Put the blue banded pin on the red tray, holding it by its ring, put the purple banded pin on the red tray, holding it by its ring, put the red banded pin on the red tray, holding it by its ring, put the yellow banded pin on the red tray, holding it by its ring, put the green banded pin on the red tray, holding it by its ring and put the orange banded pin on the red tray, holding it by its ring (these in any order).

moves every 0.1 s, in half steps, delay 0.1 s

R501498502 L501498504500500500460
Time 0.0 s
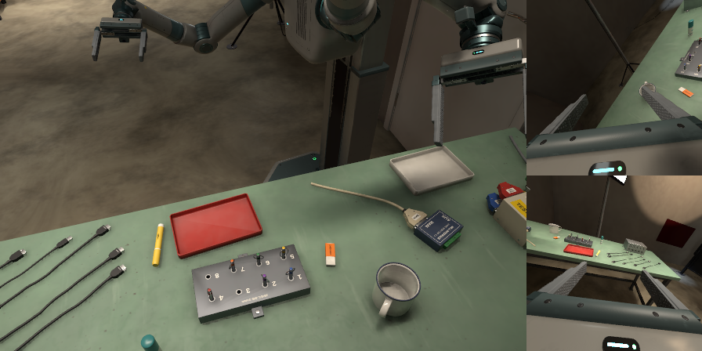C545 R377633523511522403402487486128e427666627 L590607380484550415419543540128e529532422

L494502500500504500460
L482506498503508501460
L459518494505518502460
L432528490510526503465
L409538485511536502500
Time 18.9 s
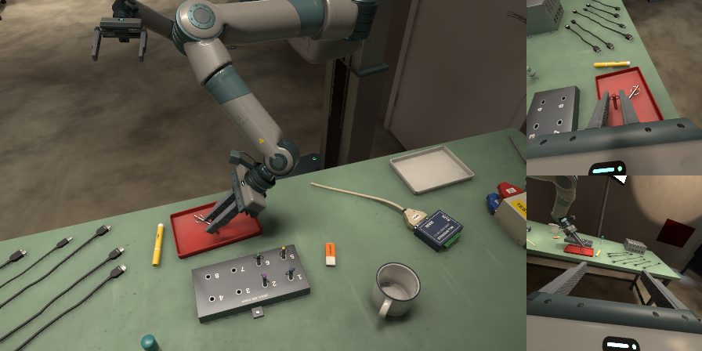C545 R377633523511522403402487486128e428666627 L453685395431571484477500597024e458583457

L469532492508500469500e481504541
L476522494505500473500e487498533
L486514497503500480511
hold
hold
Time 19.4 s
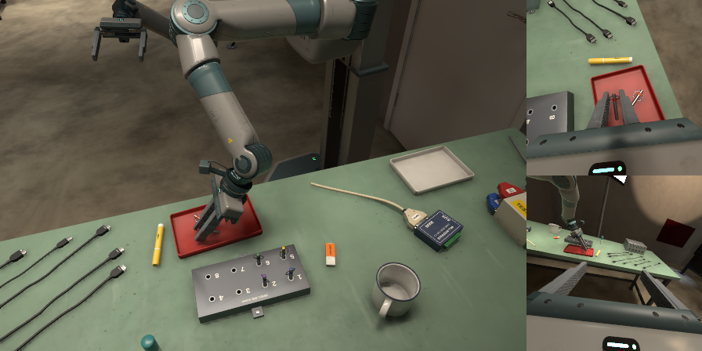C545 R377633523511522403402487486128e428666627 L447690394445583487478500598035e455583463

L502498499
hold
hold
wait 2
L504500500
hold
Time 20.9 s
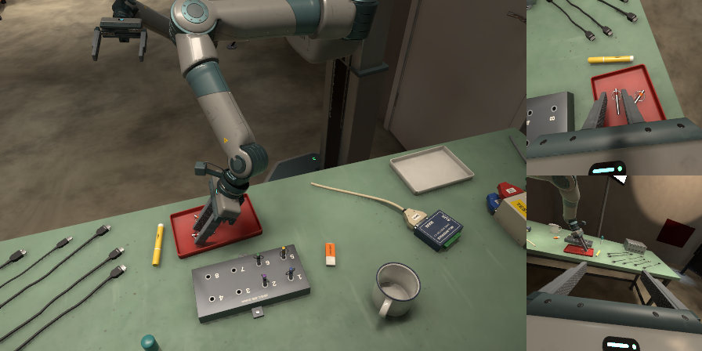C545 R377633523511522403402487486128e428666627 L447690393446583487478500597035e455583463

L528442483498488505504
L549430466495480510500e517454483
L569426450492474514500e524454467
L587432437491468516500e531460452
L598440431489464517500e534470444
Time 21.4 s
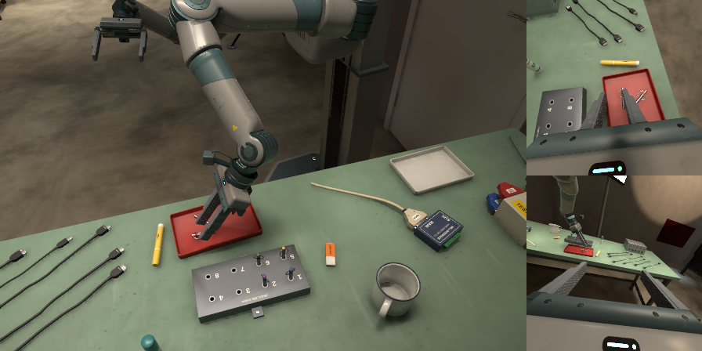C545 R377633523511522403402487486128e428666627 L455678388443580479467502594039e458574460

L605454426490462519500e537482435
L610464424490462519500e543492426
L613474421490464519500e548502418
L615480420489464517500e549508420
L610482424491466516500e550510423
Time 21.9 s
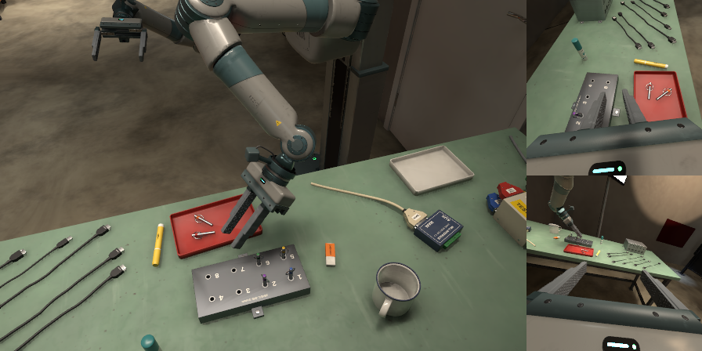C545 R377633523511522403402487486128e427666627 L476670373442570459444502583039e468571445

L602484429490468514500e545510434
L582488445493474511500e540508446
L560490460495480508500
L535494478
hold
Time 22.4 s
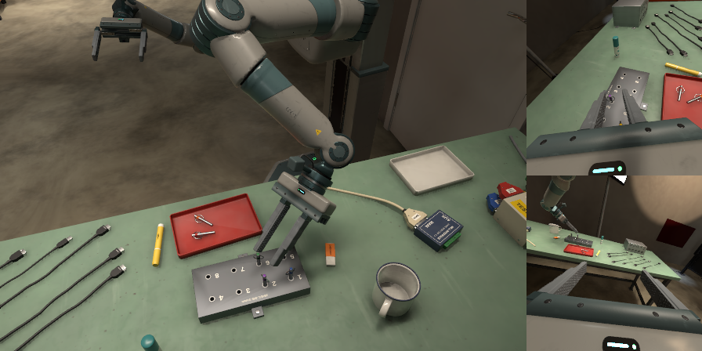C545 R377633523511522403402487486128e427666627 L494668361445563445429500570039e476573434

L506496498498498501500
hold
hold
hold
hold
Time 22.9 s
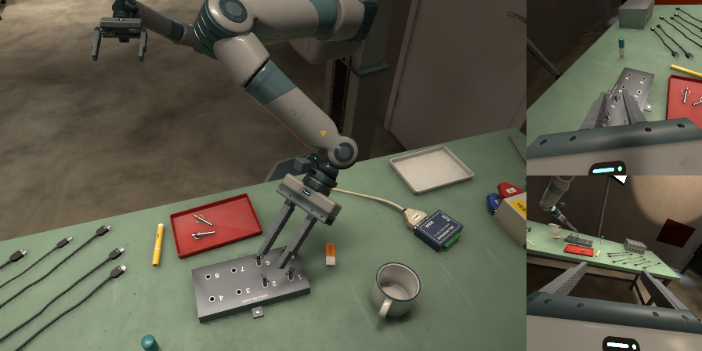C545 R377633523511522403402487486128e427666627 L495668360446562443428500569039e476573433

L499508498
L493520494
L489538487
L483552483500502500500e499546487
L480558482e499546487
L482554481
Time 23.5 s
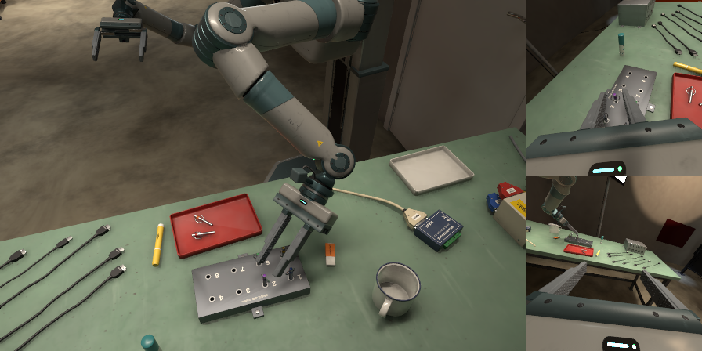C545 R377633523511522403402487486128e427666627 L492675357445562444428500570039e476579432

L486540486
L492526490
L495514498
hold
L501500502
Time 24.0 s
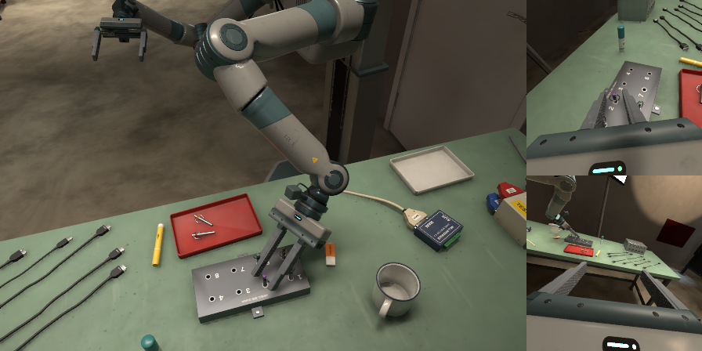C545 R377633523511522403402487486128e427666627 L490682355445562444428500570039e475584431

L503498501500500500475
hold
hold
hold
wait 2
L503484501
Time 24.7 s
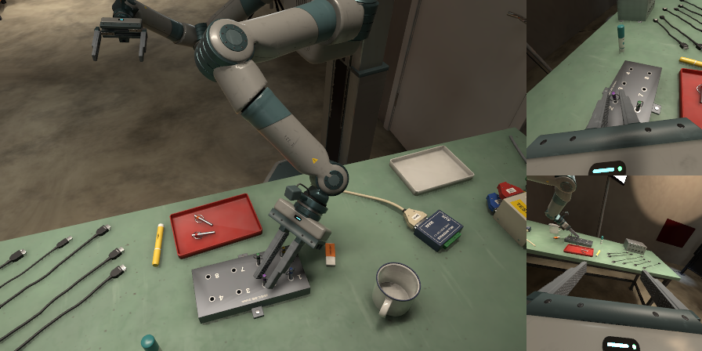C545 R377633523511522403402487486128e427666627 L490682355445562444429500570024e475584431

L503468501
L502442499e497454514
L501426502e500438517
L501424502
L498436507
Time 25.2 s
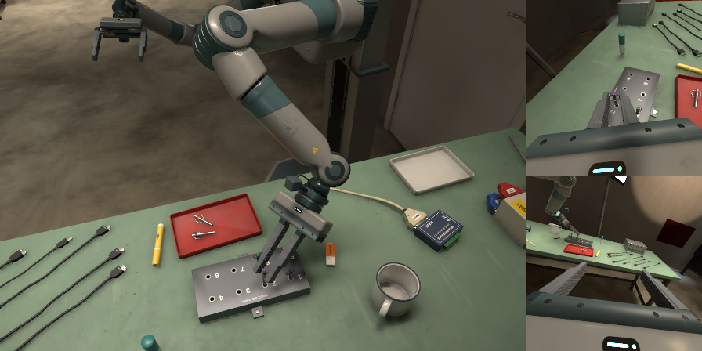C545 R377633523511522403402487486128e428666627 L490672355445562444428500570024e476576433

L491442516500506500500
L478444532499512503500
L464454558499524503500e489468528
L448468584498534505500e487478527
L438486603498540505500e481492529
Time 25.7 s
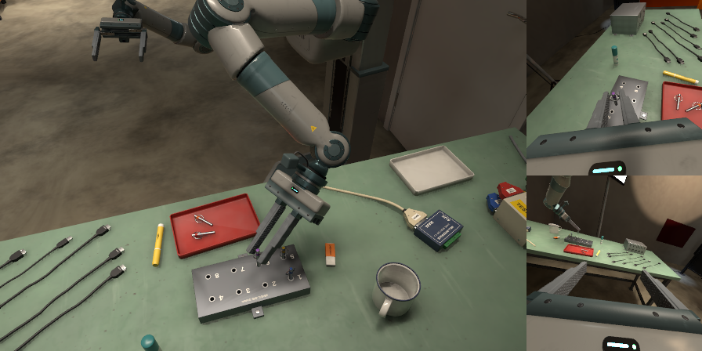C545 R377633523511522403402487486128e427666627 L485662362440561449436500577024e474568438

L430494610498544505500e477502530
L428500615500546504500e475510531
L429502617500548504500e470510535
L429504617500548506500e470514535
L429508617500548506500e467518538
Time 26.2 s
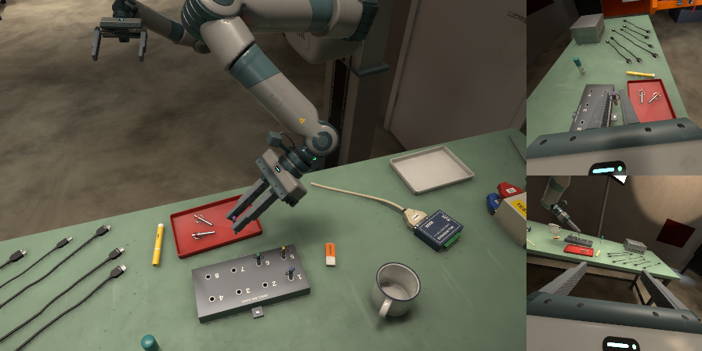C545 R377633523511522403402487486128e427666627 L471662384425559470462500593024e469569444

L429518617500548506500e466528539
L431528616498548505500e466536539
L435538610498544505500e467542536
L440542602500542504500
L454536582500532504500
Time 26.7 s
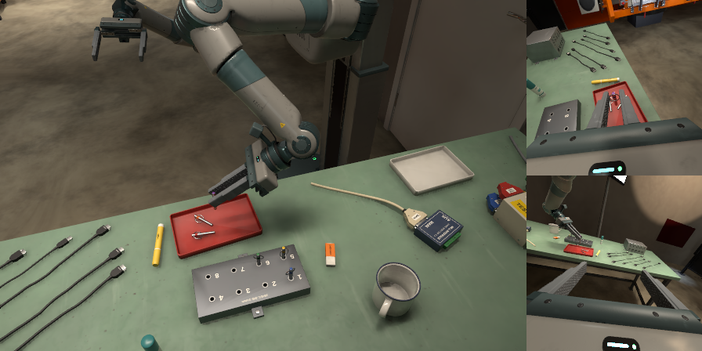C545 R377633523511522403402487486128e427666627 L456668407417556494493500600024e462575452

L467528560499524503500
L481514535501514502500
hold
hold
hold
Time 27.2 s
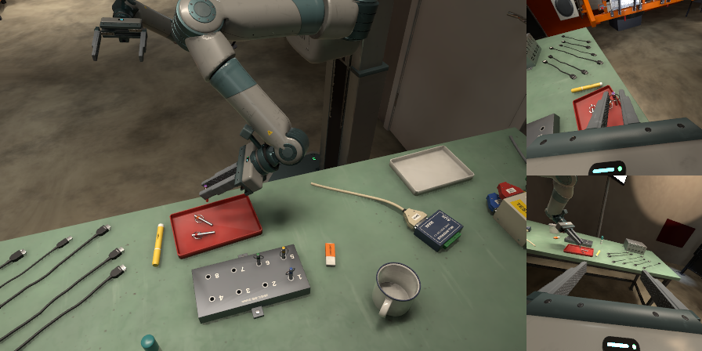C545 R377633523511522403402487486128e428666627 L452671415417555504504500600024e460579455

hold
L500500500500504500500
L496502500500510500500
L491504499498522501500
L485506499498530501500
L480508499498538501500
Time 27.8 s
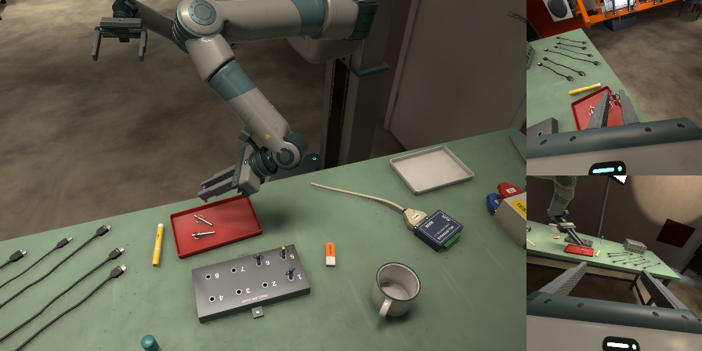C545 R377633523511522403402487486128e428666627 L450672414417555511514500599024e460582454

L478510500500542500500e510530475
L480516499500542500500
L484522497501538502500
L494534496500530500500
L504544494500520500500
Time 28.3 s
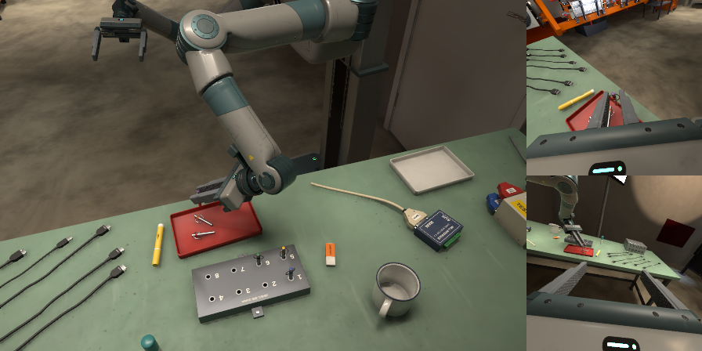C545 R377633523511522403402487486128e427666627 L446676414424555534540500592024e461589449

L519542488
L530538484
L540528481497500497500
L544522481495500491500
L540518483488500481500
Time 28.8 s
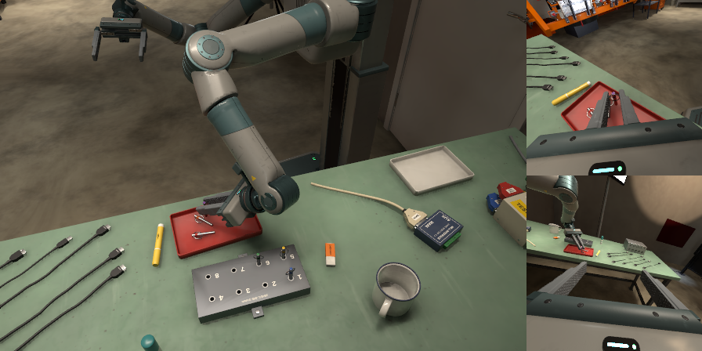C545 R377633523511522403402487486128e427666627 L451683411426556537544500590024e464596444

L537524484484500470500
L529528487481500462500
L527524487480500458500
L528520489479500461500
L526518490479498463500
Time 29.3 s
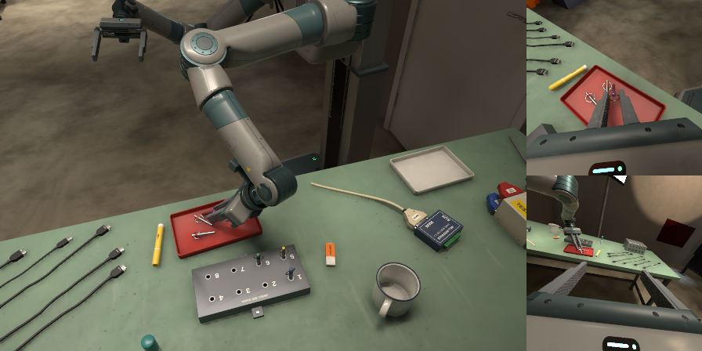C545 R377633523511522403402487486128e427666627 L458689408442576529544500590024e459597452

L522514491484500470500
L514510492489500476511
hold
L506502498
hold
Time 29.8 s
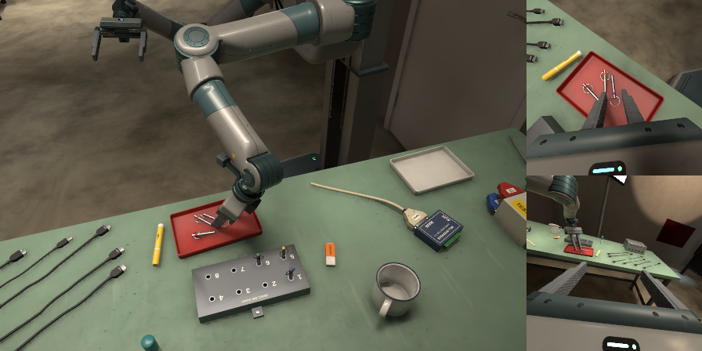C545 R377633523511522403402487486128e427666627 L460691406454586523544500590035e456598459

hold
hold
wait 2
R503492501e499492496 L503490501e500490500
R503480501e499480496 L503478501e500478500
R503462501e499464496 L503462501e500464500
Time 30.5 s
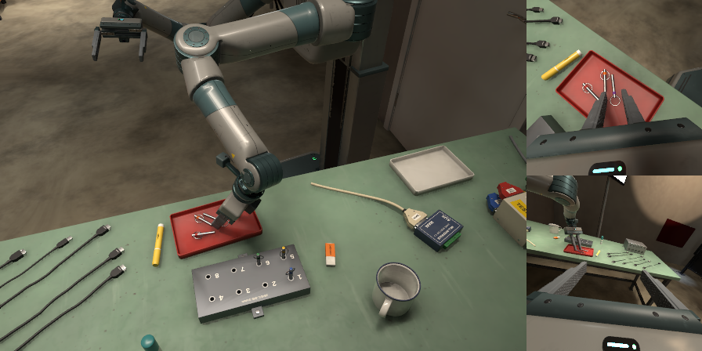C545 R377632523511522403402487486128e427665627 L461690406454586523544500590035e456597459

R503446501e496450495 L503448501e499452503
R503432501e494440496 L503434501e499442503
R503430501e494438496 L500432500e499440503
R503434501e495438498 L500434500e499442503
R503440501e497442497 L500440500e499446503
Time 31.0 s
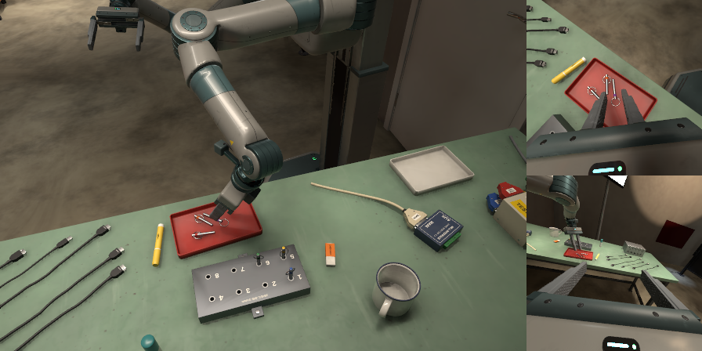C545 R377621523511522403402487486128e427654627 L461679406454586523544500590035e455585459

R502446499e499446496 L503446501e499448503
R502446499e499446496 L503446501e500448500
R502446499e499446496 L503446501e500448500
R503448501e500446496 L503446501e500450500
R503446501e500444496 L503446501e498450501
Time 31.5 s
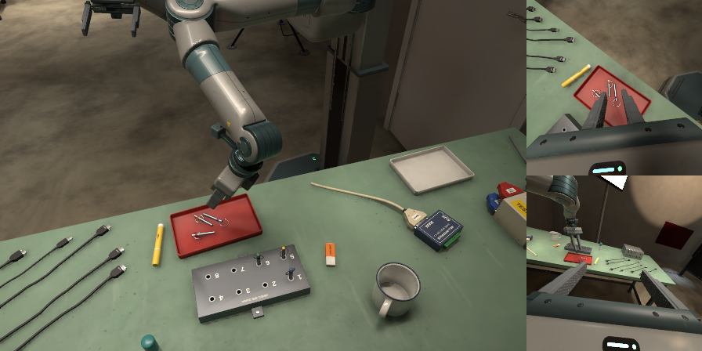C545 R377610523511522403402487486128e427644627 L461668406454586523544500590035e455574459

R503442501e500442496 L503442501e499446503
R503438501e499440496 L502440499e499444503
R503440501e499440496 L502440499e499444503
R503448501e501444497 L503448501e500448500
R503460501e503454497 L503460501e500460500
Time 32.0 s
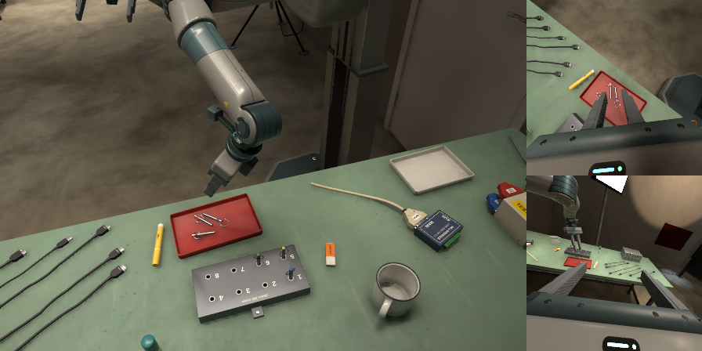C545 R377599523511522403402487486128e427632627 L461657406454586523544500590035e455563459

Le501476497
hold
hold
hold
hold
